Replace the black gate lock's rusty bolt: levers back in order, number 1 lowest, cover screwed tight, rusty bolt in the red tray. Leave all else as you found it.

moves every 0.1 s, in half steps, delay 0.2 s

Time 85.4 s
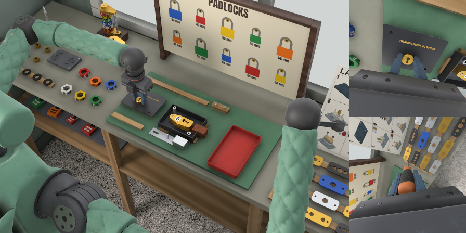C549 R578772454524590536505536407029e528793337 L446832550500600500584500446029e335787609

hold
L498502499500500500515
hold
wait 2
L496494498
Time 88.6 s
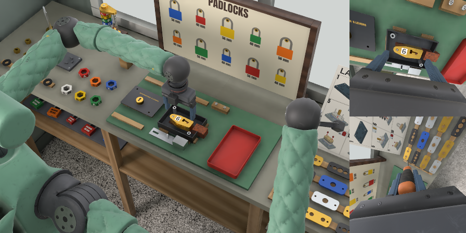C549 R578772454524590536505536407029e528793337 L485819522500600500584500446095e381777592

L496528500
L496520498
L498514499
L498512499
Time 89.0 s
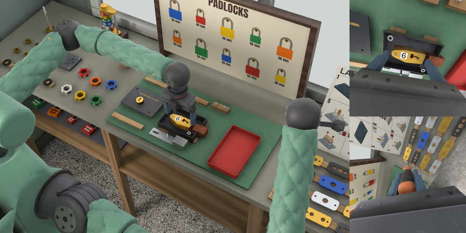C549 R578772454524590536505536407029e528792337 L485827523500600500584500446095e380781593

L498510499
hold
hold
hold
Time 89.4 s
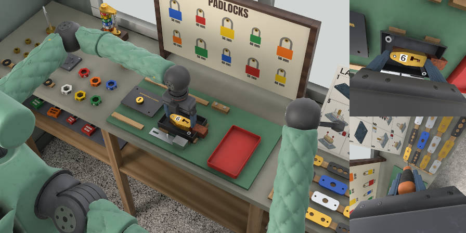C549 R578772454524590536505536407029e528793337 L485830523500600500584500446095e380783593

hold
L496506500
L498516499
L498520499
L498518499
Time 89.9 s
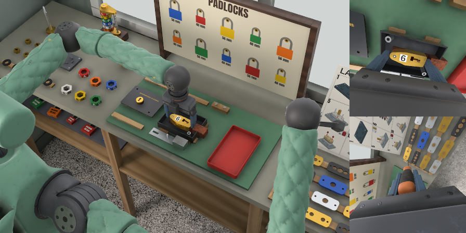C549 R578772454524590536505536407029e528793337 L485830523500600500584500446095e380783593

hold
hold
L498498499500500500460
L498498499500500500460
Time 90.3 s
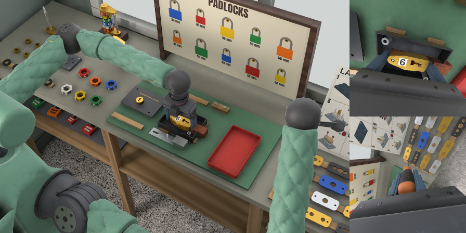C549 R578772454524590536505536407029e528793337 L486834523500600500584500446095e380786593

L496498498500500500460
L496498500500500500490
L496498500500500500490
L497498501500500500490
hold
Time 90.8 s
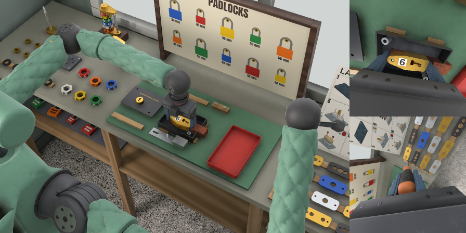C549 R578772454524590536505536407029e528793337 L485834523500600500584500446091e380786593

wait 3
L498488499
L498476499
L498466499
L496462498
L496456498
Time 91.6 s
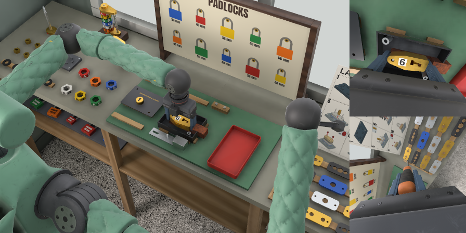C549 R578772455524590536505536407029e528793337 L486833523500600500584500446091e381785593

L500456504
L513464524
L527476546
L535486561
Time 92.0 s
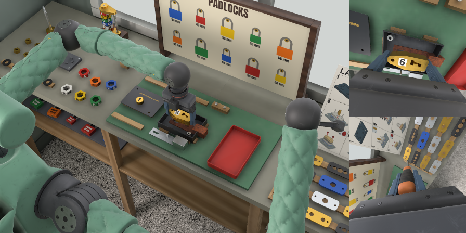C549 R578772454524590536505536407029e528793337 L486825523500600500584500446091e381781593

L540492565
L537504562
L531516552
L517530530
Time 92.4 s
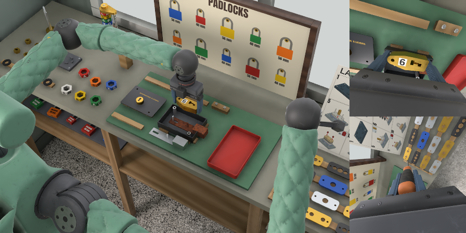C549 R578772455524590536505536407029e528793337 L493823535499600500584500446091e381779592

L506542512
L499542502
L498534499
L496522498
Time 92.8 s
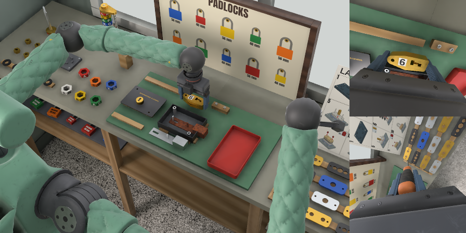C549 R578772454524590536505536407029e528793337 L498830543500600500584500446091e382783592

L496510498
L498502499
hold
hold
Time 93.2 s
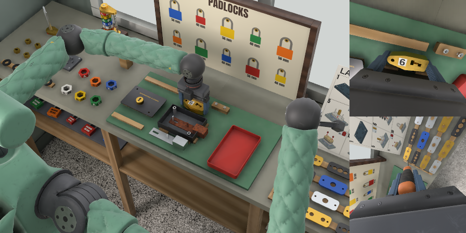C549 R578772454524590536505536407029e528793337 L498836543500600500584500446091e382786592

L496498498500500500510
hold
hold
hold
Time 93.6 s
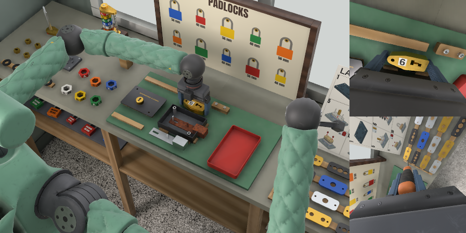C549 R578772454524590536505536407029e528793337 L498836543500600500584500446099e382787592

L498494499
L498480499
L498464499
L496452498
L497446496500500500492
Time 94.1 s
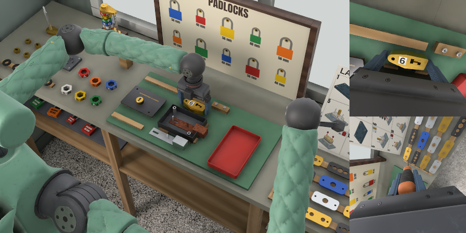C549 R578772454524590536505536407029e528793337 L498834542500600500584500446101e382786592

L501444479
L504448453500500500476
L507468424
L513482407500500500485
